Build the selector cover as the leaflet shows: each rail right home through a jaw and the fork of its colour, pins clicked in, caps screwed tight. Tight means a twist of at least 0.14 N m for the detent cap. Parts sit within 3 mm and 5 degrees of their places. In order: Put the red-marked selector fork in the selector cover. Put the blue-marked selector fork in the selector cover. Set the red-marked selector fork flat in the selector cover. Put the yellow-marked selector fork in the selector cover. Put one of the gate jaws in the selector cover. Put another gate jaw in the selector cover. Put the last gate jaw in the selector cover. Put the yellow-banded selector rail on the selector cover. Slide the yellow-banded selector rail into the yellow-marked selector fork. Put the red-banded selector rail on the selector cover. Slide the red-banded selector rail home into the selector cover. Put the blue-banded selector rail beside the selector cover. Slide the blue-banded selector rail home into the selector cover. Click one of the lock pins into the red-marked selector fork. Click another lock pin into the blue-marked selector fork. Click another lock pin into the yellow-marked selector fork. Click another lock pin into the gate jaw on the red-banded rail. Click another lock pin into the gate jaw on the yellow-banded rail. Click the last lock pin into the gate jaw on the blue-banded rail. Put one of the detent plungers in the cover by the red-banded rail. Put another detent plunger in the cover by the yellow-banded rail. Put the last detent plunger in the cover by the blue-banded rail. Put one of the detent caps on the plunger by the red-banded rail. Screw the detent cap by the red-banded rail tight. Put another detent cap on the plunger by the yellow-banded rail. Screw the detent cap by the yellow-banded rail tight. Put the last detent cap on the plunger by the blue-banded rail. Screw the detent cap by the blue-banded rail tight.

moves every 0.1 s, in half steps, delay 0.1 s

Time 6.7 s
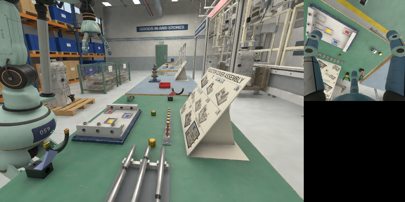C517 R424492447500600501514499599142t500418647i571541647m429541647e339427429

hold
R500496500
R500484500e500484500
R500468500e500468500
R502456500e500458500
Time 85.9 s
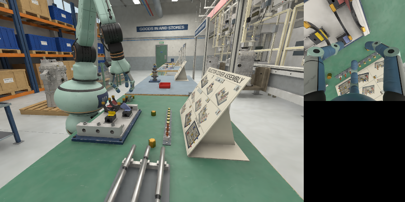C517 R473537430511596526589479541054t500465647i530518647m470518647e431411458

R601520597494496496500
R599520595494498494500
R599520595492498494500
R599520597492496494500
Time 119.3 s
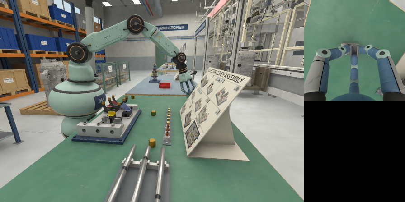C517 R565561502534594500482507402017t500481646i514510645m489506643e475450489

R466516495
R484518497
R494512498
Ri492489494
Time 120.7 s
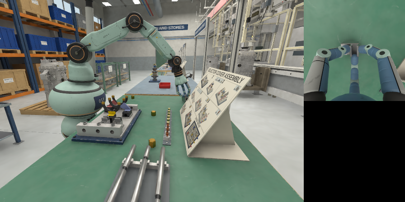C517 R560566501533594500482506402016t500481646i515509646m490507643e475451489

R500508500i493489494m503499499
R498510500
Ri491488494m501499500
hold
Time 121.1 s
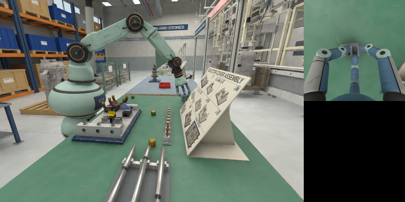C517 R560568501533594500482506402016t500482645i516510646m491507642e476452489

hold
R500498500t501509496i489487492
hold
hold
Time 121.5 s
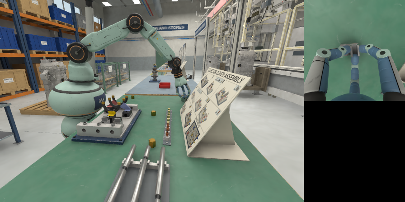C517 R560568501533594500482506402016t500482645i516510646m491507643e476451489

Rt501509496i490488493m500500501
R500498500
hold
hold
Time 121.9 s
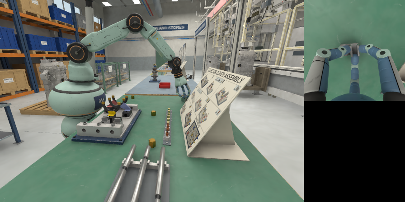C517 R560568501533594500482506402016t500482645i516510646m491507643e475451489

hold
R500502500t501506497i492492495
Rt500502499i498497499
R500500500t500499500i501500500m499501500
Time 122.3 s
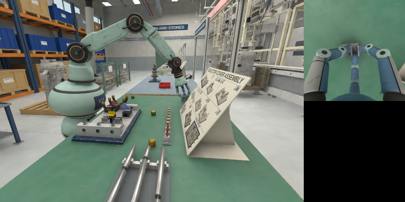C517 R560568501533594500482506402017t500482645i516510646m491507643e476452489

Rt500497500i503501500m497502500
Rt500494500i505502499m493504500
Rt500490501i508504500m488506502
Rt500493501i506503500m489505502
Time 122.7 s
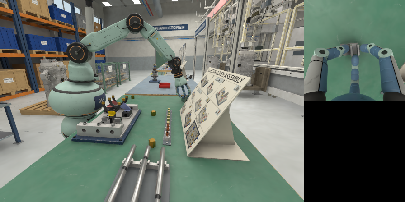C517 R560568501533594500482506402030t500475645i522513646m484511644e476451489

Rt500496501m492503502
R500496500500500502500m495501502
R500478500500500506500m497501501
R502462500500500514500
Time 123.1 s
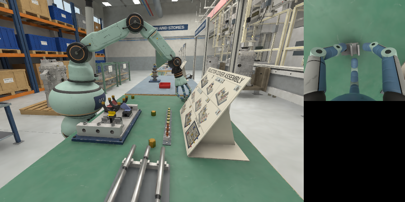C517 R560566501531595500482506402041t500471646i525515646m476514646e475451489

R506456500501502532500
R508460500501502544500
R506472502501500542500
R502484502499500530500
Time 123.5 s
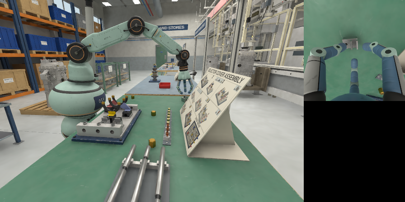C517 R560558502506600500480501402042t500471646i525515646m475515646e479459489

R500492500
R500496500500500504500
hold
hold
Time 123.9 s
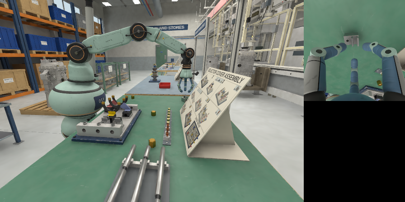C517 R560557502499600500480500402042t500471646i525515646m475515646e480464489

R500518496500494500500
R500534494500488500500
R500542496500490500500
R500542500
